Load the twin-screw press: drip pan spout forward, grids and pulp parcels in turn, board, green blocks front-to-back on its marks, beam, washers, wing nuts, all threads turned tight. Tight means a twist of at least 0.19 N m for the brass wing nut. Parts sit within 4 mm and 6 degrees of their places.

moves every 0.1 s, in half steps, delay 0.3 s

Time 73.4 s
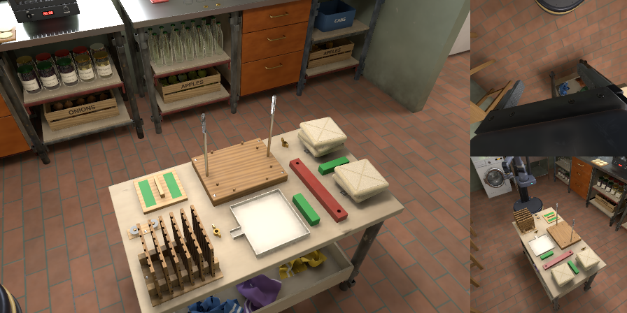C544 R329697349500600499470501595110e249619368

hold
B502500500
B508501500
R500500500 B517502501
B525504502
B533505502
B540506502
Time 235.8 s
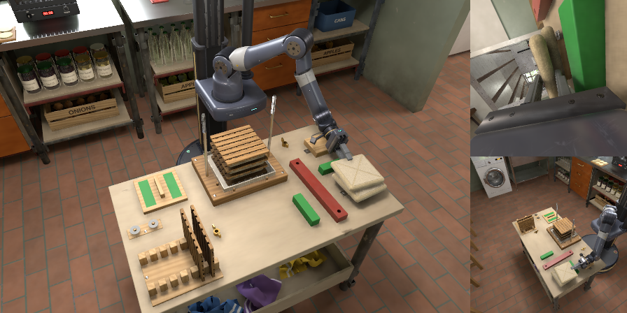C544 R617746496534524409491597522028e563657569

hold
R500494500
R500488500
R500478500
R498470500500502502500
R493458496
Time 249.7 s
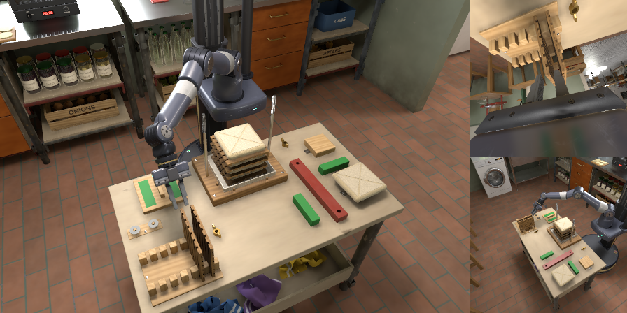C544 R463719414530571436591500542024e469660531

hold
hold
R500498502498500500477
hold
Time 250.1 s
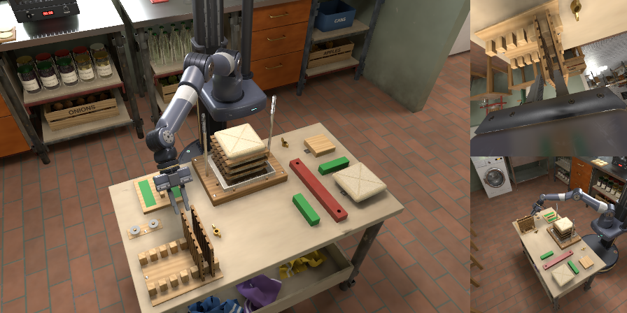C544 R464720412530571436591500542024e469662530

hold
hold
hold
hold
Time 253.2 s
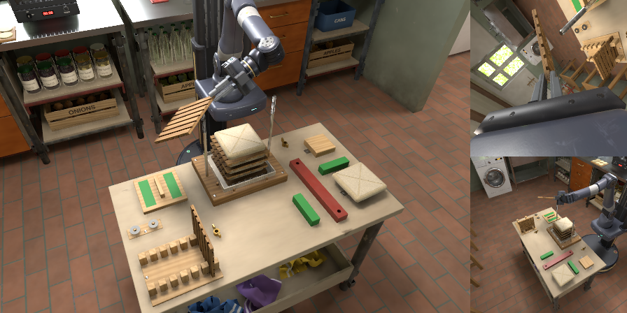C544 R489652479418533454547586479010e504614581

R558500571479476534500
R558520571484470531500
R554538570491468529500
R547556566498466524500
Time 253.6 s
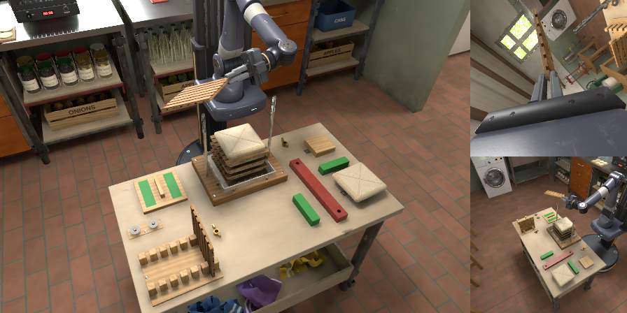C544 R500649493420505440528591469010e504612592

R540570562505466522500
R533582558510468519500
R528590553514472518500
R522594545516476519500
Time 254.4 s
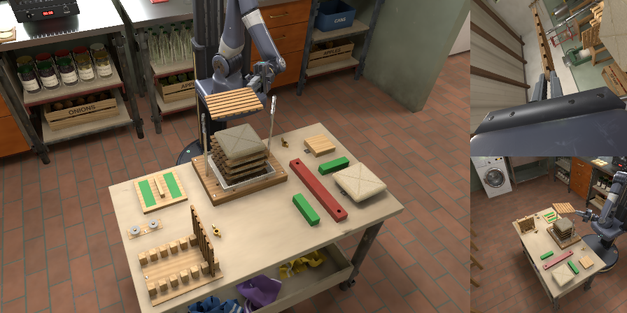C544 R517681519458492410511598486010e509612596

R499578506512494509500
R496560499507496506500
R495542495503498503500
R496526493
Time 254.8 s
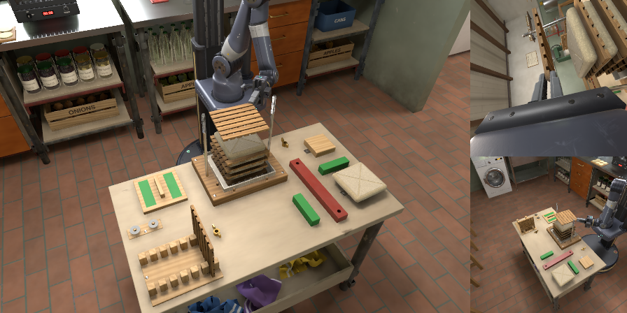C544 R518702522466499406502600499010e526619586

R497514495
hold
hold
R498498500
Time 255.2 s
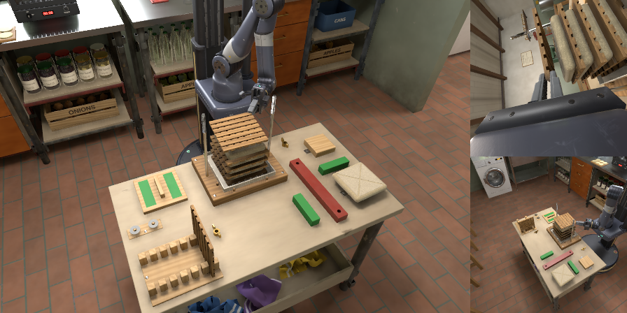C544 R518709521467501406501600501010e532624580

R498498500498500501500
hold
hold
hold
hold
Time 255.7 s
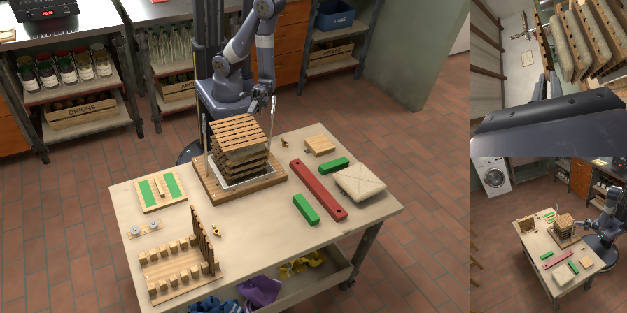C544 R518709521467501406501600500010e533624579

R498498500
hold
R496498499
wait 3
R500502500498498501500
R500506500498494501500
R498510500495492503500
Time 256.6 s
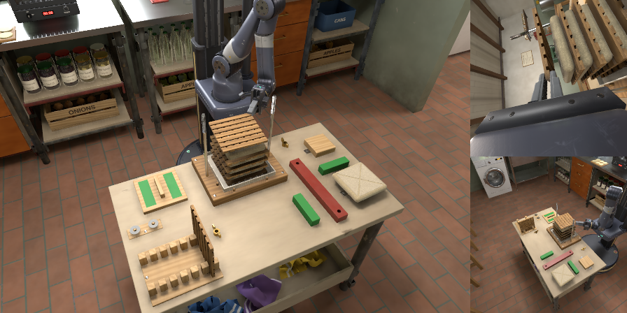C544 R517709521467501406501600500010e532624579

R496516501495492503500
R498520501498494501500
R498520501498496501500
R498516500
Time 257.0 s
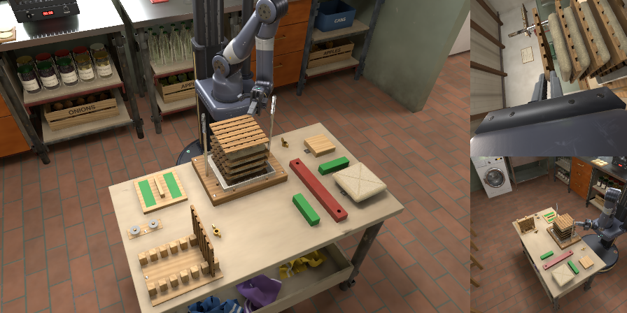C544 R517711521472498404499600498010e536628575

R498510500
hold
hold
hold
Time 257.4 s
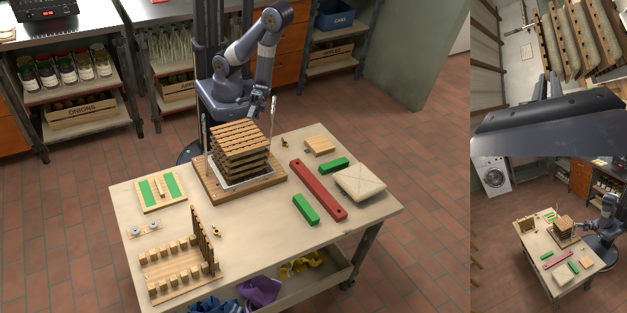C544 R517715521474497403499600497010e541633571

R498500500500500498510
hold
R498500500500500500500
hold
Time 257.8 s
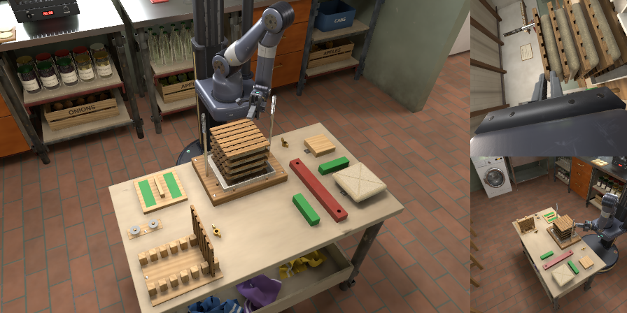C544 R517715521474498403500600498012e540633571

hold
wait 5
R503500511
R508500525
R511500532
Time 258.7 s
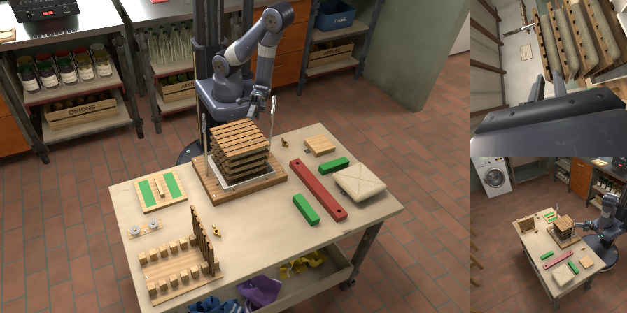C544 R517715521474498403499600498020e541633571

R509500529
R504498517
hold
R498500500
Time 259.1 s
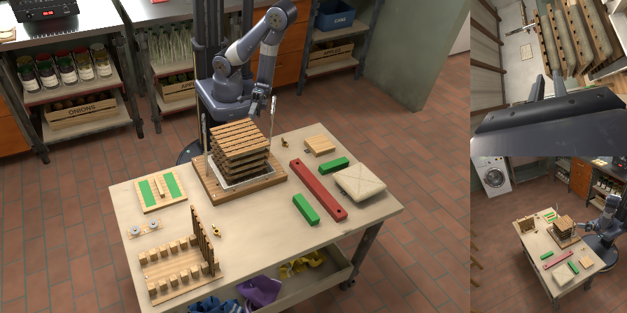C544 R520715527474498403499600498020e545633577

hold
R500498500500500500520
R501496502
R502492507
R502490509
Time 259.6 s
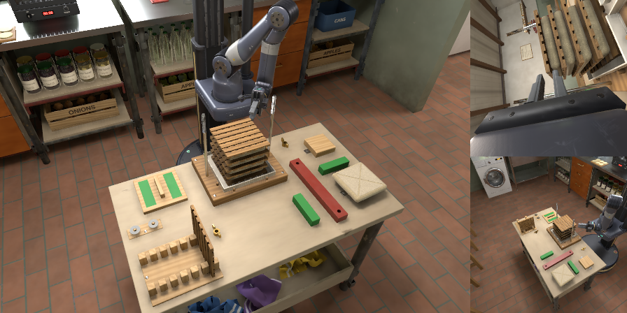C544 R520715527474498403499600498020e546633577

R502488509
R502490509
R500492506
R499494504
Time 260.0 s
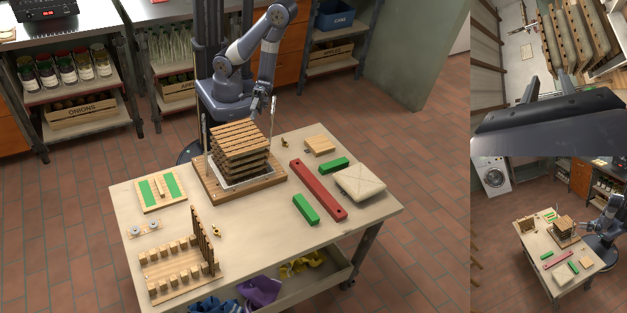C544 R520714529474498403499600498040e544631581

hold
hold
hold
B500502500
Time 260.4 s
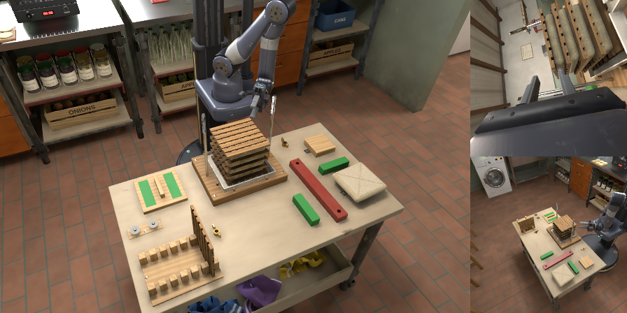C544 R521712530474498403499600498040e544629583

B501509500
R500500500 B502518500
B503528500
B503537500
B504545500
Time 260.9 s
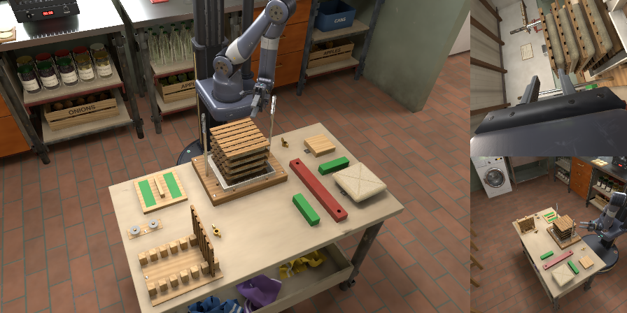C544 R523712531474498403500600498040e547629584

B505551500
B506557500
B506562500
B506564500
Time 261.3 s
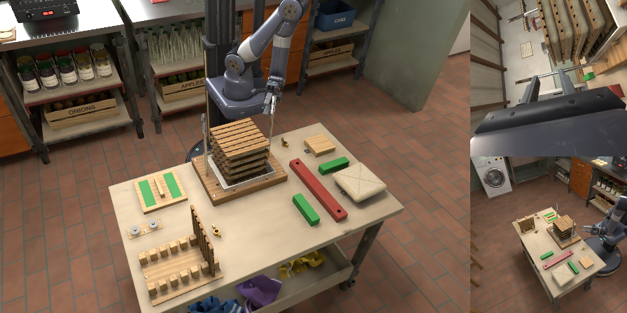C544 R540712537474498403499600498040e565629590

B507567500
B507568500
B507567500
B506563500
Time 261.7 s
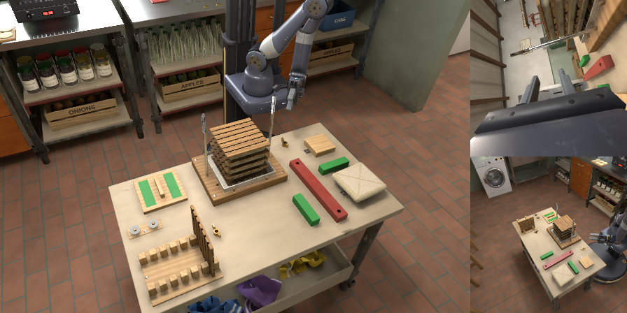C544 R566712546474498403499600498040e592629600

B506559500
B505555500
B505549500
B504541500
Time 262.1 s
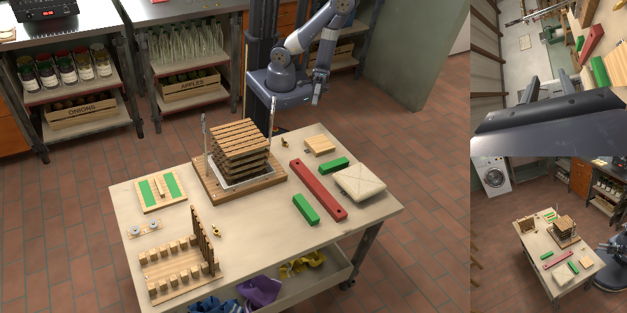C544 R593712555474498403499600498040e619629609

B503532500
B502524500
B502515500
hold
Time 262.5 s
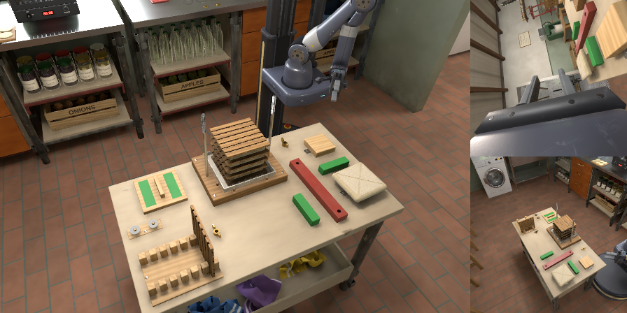C544 R613712562474498403499600498040e637629615

hold
hold
hold
R500500498
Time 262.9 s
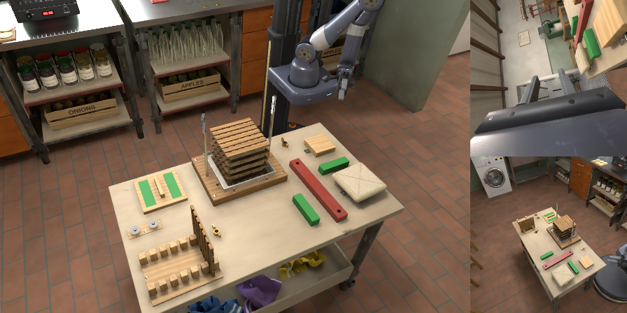C544 R618712564474498403499600498040e640629616

R504504491500506500500
R510510478498512500500
R522518456498520501500
R533526436497528503500
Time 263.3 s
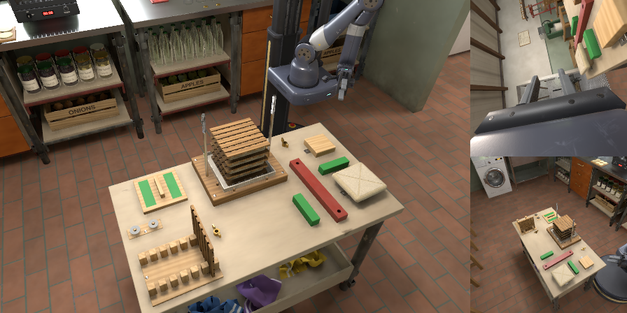C544 R618712563474498404499600498040e640630616

R543534420496534501500
R550538410496538499500
R551538404500538500500
R551538404502536499500
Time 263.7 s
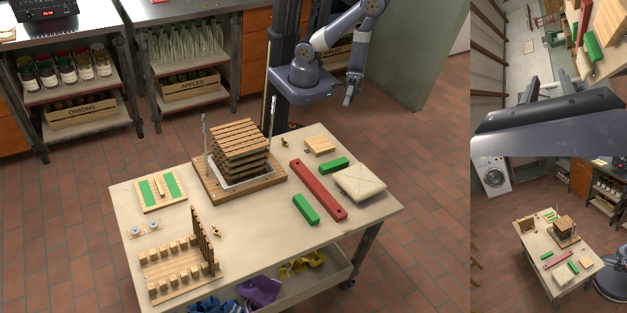C544 R624717552457495410497600496040e644637606

R550538401503536495500
R550540401504534493500
R546540400507530489500
R541542403510528486500
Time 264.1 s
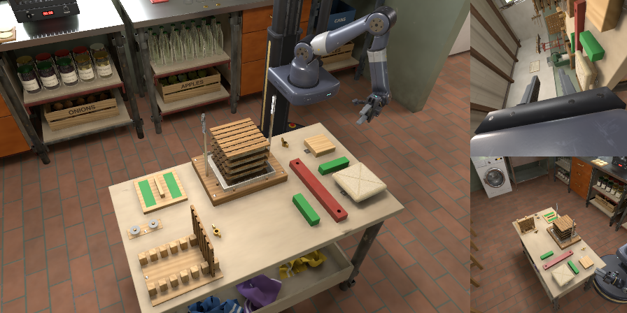C544 R636726531433495426497600496040e649653593

R534542406512524485500
R529542410513518483500
R519542416511510482500
R510542422511506482500
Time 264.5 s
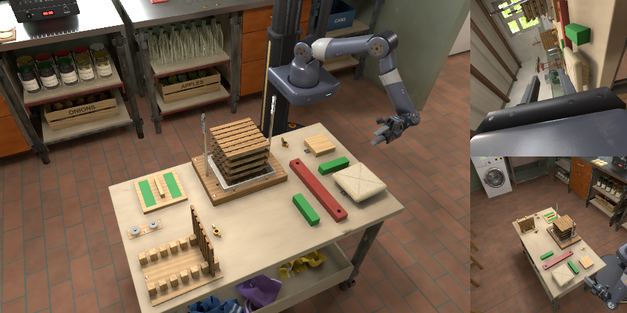C544 R645735509417505445505600502040e652673581

R497536437508502484500
R489530456505498489500
R488520474
R489512487500498498500
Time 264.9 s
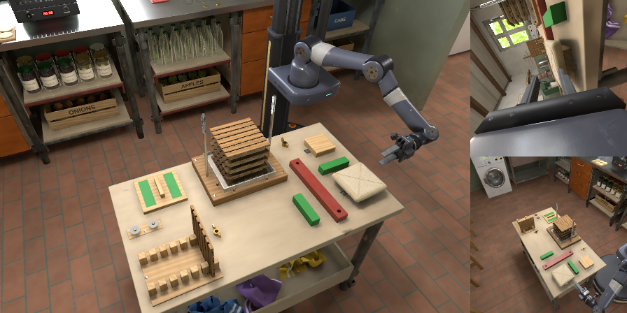C544 R649744492414521454519598510040e649692574

hold
hold
R500498502500500500500
hold
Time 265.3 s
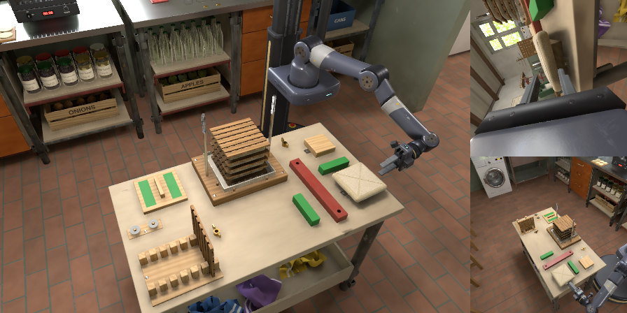C544 R647748486415525453522597511040e648696572

hold
R494500499
R488504497
R477510494500500502500
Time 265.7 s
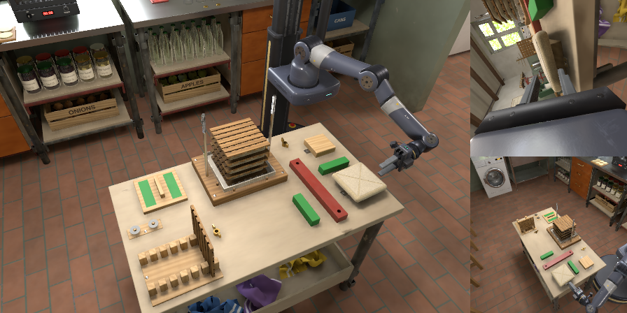C544 R647748487415525453522597512040e648696572

R469514490
R466514487
R464508487
R472502489498500500500
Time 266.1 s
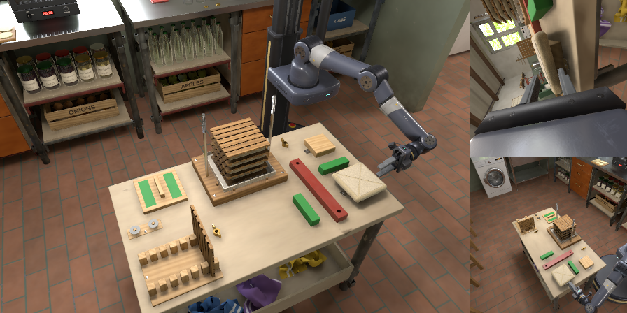C544 R644750485415524453521597511040e646696571

R483500494
R490500498
R496498499
hold
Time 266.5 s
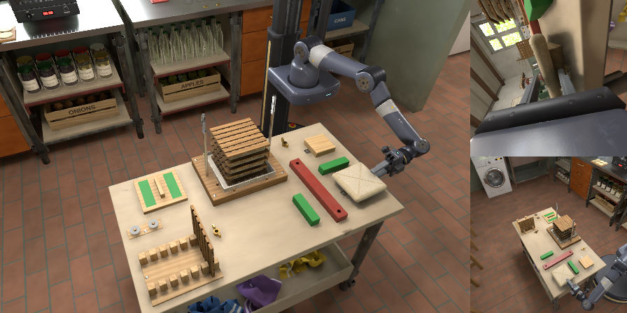C544 R637752482415523453521597511040e643695569

hold
hold
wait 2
R500498502
hold
